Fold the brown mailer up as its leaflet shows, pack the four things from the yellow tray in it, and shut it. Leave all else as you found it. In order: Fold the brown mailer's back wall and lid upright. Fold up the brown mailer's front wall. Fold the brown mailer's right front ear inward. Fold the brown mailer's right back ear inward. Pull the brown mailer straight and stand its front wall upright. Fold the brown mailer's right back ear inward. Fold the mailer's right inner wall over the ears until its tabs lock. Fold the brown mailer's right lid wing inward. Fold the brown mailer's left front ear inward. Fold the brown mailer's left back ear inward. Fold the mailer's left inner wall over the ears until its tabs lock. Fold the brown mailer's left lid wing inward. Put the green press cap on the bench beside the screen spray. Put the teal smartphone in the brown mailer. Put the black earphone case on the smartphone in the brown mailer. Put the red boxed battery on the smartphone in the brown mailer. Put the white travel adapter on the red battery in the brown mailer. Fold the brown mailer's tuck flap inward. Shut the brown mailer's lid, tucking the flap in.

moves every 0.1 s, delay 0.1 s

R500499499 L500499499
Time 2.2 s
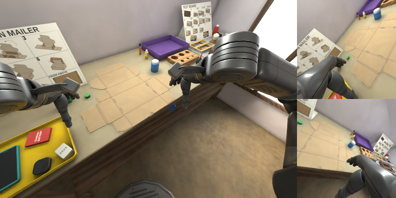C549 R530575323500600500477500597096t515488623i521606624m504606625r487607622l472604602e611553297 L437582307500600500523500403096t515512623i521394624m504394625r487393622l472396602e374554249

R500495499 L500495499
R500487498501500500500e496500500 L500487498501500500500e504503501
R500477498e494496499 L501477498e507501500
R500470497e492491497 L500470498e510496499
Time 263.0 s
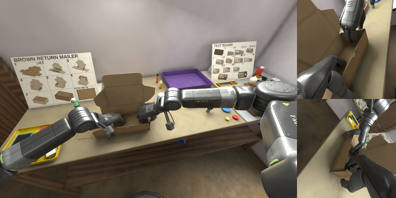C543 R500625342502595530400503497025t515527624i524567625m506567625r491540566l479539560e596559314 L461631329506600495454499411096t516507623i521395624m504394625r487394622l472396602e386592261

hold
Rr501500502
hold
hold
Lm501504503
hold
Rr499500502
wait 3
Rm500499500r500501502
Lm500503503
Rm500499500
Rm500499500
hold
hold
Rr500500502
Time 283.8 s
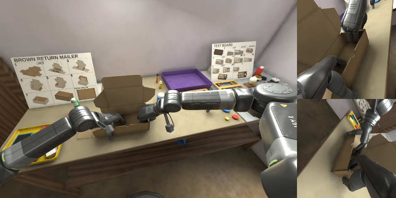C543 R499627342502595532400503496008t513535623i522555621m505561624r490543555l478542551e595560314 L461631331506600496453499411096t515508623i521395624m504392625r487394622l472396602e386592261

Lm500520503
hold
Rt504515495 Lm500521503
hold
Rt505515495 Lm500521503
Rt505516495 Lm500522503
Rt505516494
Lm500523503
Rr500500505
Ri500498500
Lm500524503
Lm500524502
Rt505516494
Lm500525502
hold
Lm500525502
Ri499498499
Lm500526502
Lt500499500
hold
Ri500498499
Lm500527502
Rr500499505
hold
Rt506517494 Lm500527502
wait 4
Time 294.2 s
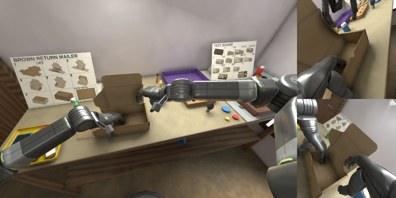C543 R495602348480596519430472566062t515508624i524585625m506584625r490540566l478539560e599553311 L461631330506600495454499411096t515512623i521395624m504394626r487394622l472396602e386592261

R476508510506507505500
R478508511504506504500 Lm499503502
R480508513503505503500m500503500
R484507511502505502500m500503500
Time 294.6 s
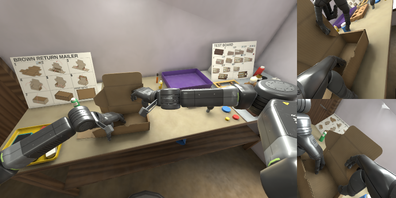C543 R488604351476594526437465569063t515508624i524586625m507585625r490540566l478539560e594558315 L461631330506600495453499411096t515512623i521395624m504394626r487394622l472396602e386592261

R491504508
hold
R499501503500500500500
Lm499503502
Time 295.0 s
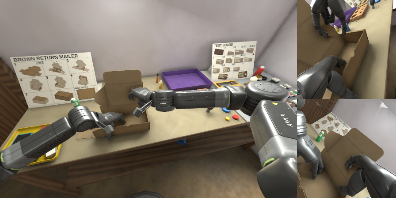C543 R485606353476593529440463571063t515508624i524586625m507586625r490540566l478539560e590561317 L461631330506600495453499411096t515512623i521395624m504394626r487394622l472396602e386592261

hold
R504499500499499499500
R514492494498496498500
R525488490496493496500e525476487
R532488489493491494500m499502500e529471483 Lm498503502
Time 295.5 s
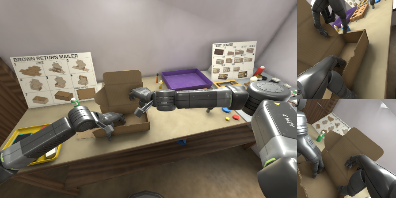C543 R487605352476593528438464570064t515508624i524586625m507587625r490540566l478539560e592560316 L461631330506600495453499412096t515512623i521395624m504394625r487394622l472396602e386592261

R532493491491490492500m499501500
R530497493490490491500
R525500496490491491500
R520501499492493493500m500499500
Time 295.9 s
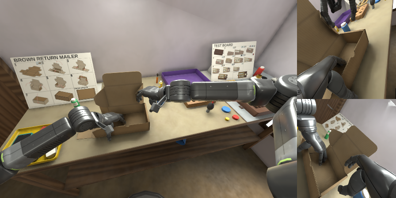C543 R499602348483597516427476565064t515508624i524586625m506588625r490540566l478539560e601550310 L461631330506600495453499412096t515512623i521395624m504394625r487394622l472396602e386592261

R514502502493496496500
R512503503494497497500m500498500
R512503504494498497500
R512503504494497496500
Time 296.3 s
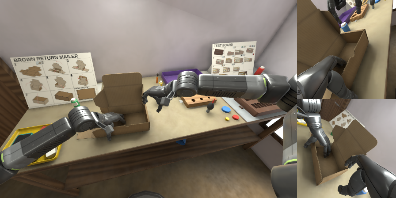C543 R506602347488599506422487561064t515508624i524586625m506587625r490540566l478539560e605547307 L461631330506600495453499412096t515512623i521395624m504394625r487394622l472396602e386592261

R510502504495498497500
R506501503
hold
hold
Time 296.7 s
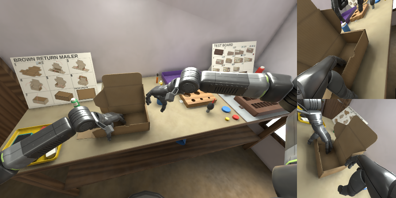C543 R510603347492600500420494559063t515508624i524586625m506586625r490540566l478539560e606546306 L461631330506600495453499412096t515512623i521395624m504394625r487394622l472396602e386592261

hold
hold
hold
R499501502 Lm499503503
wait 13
Lm500503502
hold
hold
Lm499503503
hold
hold
hold
hold
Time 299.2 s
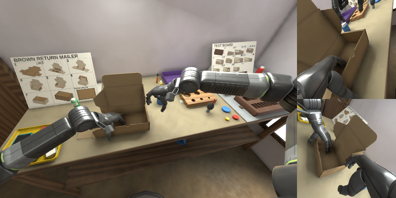C543 R510603348492600500420494560063t515508624i524586625m506586625r490540566l478539560e606547306 L461631330506600495453499412096t515512623i521395624m504394625r487394622l472396602e386592261

hold
hold
hold
hold
hold
Lm498503502
hold
hold
hold
hold
Lm499503503
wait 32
R499500498500499499500i500499500m500499500 L498514496
R501501481500496497500e506494495 L499501495492498502500
R503502463500492495500t500501500 L500485495492496502500
R498504458501490494500i500499500 L503468496494493502500
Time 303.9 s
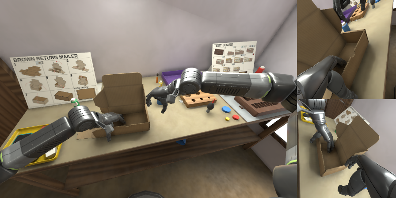C544 R511604341495600499417496556063t515508624i524585625m506585625r490540566l478539560e607545303 L460630328505599491456495411096t515512623i521395624m503394627r487394622l472396602e386591261

R488505465502489494500 L506453498497490501500m500502500
R472506484503488496500t500501500m500499500 L504454495499490502500m501498498e502479517
R460508499503488497500m501500500 L498460493501493503500
R452512511504489497500t500505500i500498500m500498500r500500499l501500499 L489473489502501504500m501498498
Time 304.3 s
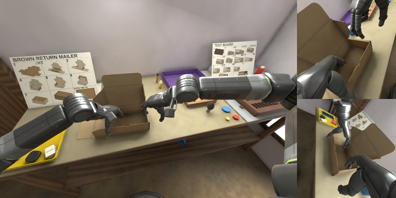C544 R504606333501600502410500544061t515509624i524585625m506585625r490540566l478539560e604544306 L462614327505599490466493406096t515512623i521395624m504395627r487394622l472395602e387585266

R451517515506490497500t500501500i500499500m500499500l501500500e451502529 L481484486503509505500
R455525515507492498500e454507524 L475493482504514507500
R462531513507494498500e459513519 L474496480506517507500
R474538509506497499500e468521514 L474497479506518507500
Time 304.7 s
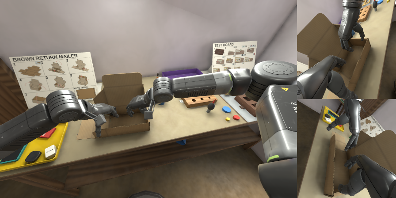C544 R487614338504599509405501533058t515510624i524584625m506584625r490540566l479539560e586546317 L455609322496600495456494410096t515512623i521395624m504394625r487394622l472395602e382580262

R484542506504498499500 L473498479505518507500
R494539503 L473498480505518508500
R499532501 L473497481505517507500
R501525500 L471499481504516507500
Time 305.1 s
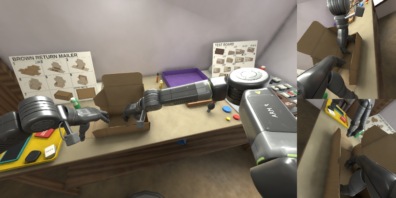C544 R481628341505599514405501530059t515510624i524584625m506584625r490540566l479539560e577553321 L444608314487599505436495423096t515512623i521395624m504394625r487394622l472395602e374576250

R501519499 L466499482504513506500
R503516499 L459501485502509504500
Ri501504501 L455502489501505502500
L468503495
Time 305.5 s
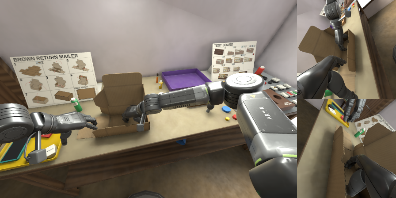C543 R480631342503599515405498530058t514510624i523581625m506584625r490540566l479539560e576558322 L430608309481597512425494434096t515512623i521395624m504394625r487394622l472395602e367571236

Ri502505501 L486501499500501500500
Ri502506501
Ri502507501
hold
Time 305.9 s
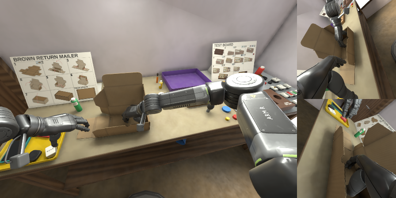C543 R480631342503599515405498530058t514510624i523581625m506584625r490540566l479539560e576558322 L424608308481597513424494435096t515512623i521395624m504394625r487394622l472395602e365568228

Ri503508501 L500500502
Rt501500501
Ri503509501
Rt501500501i503510501
Ri503510500
Ri503511500 Lm500504500
Li498500500m500523497r500516501l500505503
R503516499500500498500t501499500i503511500 Li496500499m500550480r501545491l502529507
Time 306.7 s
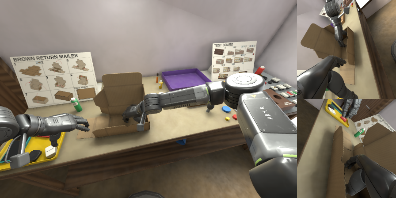C543 R480631342503599515405498530057t515511625i523581625m506584625r490540566l479539560e576557322 L424608308481597513424494435096t515512623i521395624m504401625r487397622l472396603e365569228

Ri503512500 Li495500499m502556457r502563463l506558492
Lm502536456r503549447l507560463
Rt501498500i503513500 Li498497499m502514472r502522454l504536453
Lr501503478l501509467
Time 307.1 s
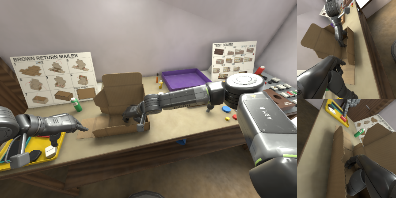C543 R480631342503599516405498530057t515511625i523581626m506584625r490540566l479539560e576558322 L424608308481597513424494435070t515512623i516399625m506455582r490460580l479460584e365569228

Ri503514499 Lm500501495l500498487
Rt501498500 Lr500500498l500499496
Ri503515499 Ll500499497
Lr500500499
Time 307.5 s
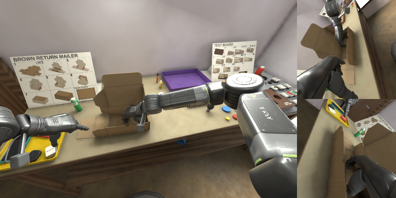C543 R480631342503599516405498530060t514510624i524586625m506584625r490540566l479539560e576558322 L424608308481597513424494435072t515512623i515394624m506456575r490460567l478461561e365569228

Rt502498500i503510500 Ll501500499
hold
Ri503509500
R503515500i502508500
Rt502497501
hold
Ri502507500
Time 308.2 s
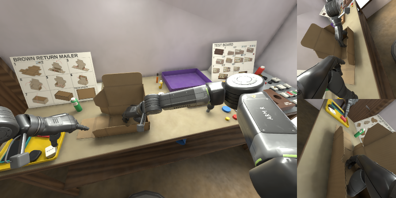C543 R480631342503599516405498530060t514510624i524586625m506584625r490540566l479539560e576558322 L424608308481597513424494435072t515512623i515394624m506456575r490460566l479461560e365568228

hold
Rt503497500i502507500
hold
Ri501506500
hold
hold
Ri501505500
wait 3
Ri501505501
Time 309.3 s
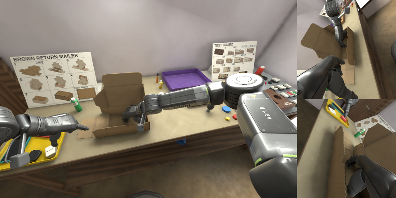C543 R480631342503599516405498530061t515509624i524585625m506584625r490540566l479539560e576558322 L424608308481597513424494435072t515512623i515394624m506456575r490460566l479461560e365568228

Ri501504501
Rt504498501
Rt504499501
hold
Rt503499501
Rt501505500i500499500m500497500l500500499
Rt501511499i499496499m500494499r500500497l500500497
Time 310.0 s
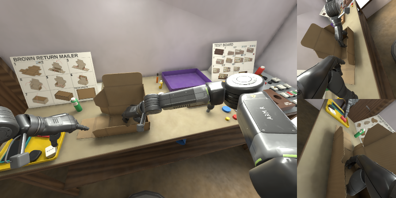C543 R480631342503599516405498530060t514509625i524585626m506584625r490540566l479539560e576558322 L424608308481597513424494435072t515512623i515394624m506456575r490460566l479461560e365568228

Rt502518498i499492500m500492499
Rt502519498i500491500r500500497
Rt502513499i500492500m500499500r500500497l501501497
Rt502503500i500495500m500503500
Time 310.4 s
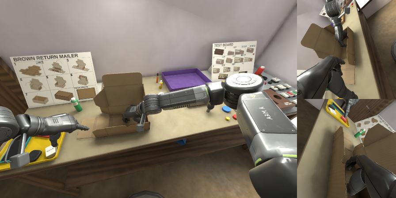C543 R480631342502599516405498530044t514521624i523584625m506576624r490540562l479539556e576558322 L424608308481597513424494435072t515512623i515394624m506456575r490460566l479461560e365568228

Rt502497500r500500497
Rt502495501i501497501m500504501r500501497l500500498
Rt502494501r500501499l500501499
Rt502493501i501499500m500503500r499502500
